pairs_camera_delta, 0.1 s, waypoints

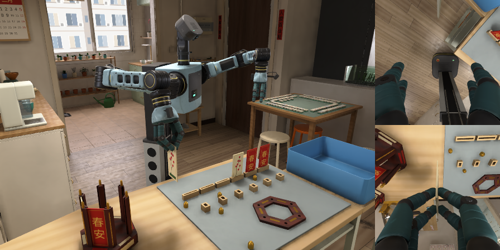R -53 70 901, 21 98 0, 85 -18 49, 0, tips 18 -7 130, 19 6 131, -19 7 130, -19 -7 131. L 383 -149 1470, 1 95 32, -37 30 -88, 112, tips 19 66 131, 19 -66 131, -19 -66 131, -19 66 131. Base. Camera 620, -1 -95 -32

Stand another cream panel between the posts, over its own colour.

R: position x=-53 y=-6 z=-57 rotation rx=+0.1 ry=+26.0 rz=+9.1 thumb thumb_x=+0 thumb_y=+12 thumb_z=-5 index index_x=+0 index_y=-20 index_z=-11 middle middle_x=+0 middle_y=-16 middle_z=-9 ring ring_x=+0 ring_y=+20 ring_z=-10 | L: position x=+0 y=+0 z=-1 | base forward=+0 left=+0 turn_left=+0.0
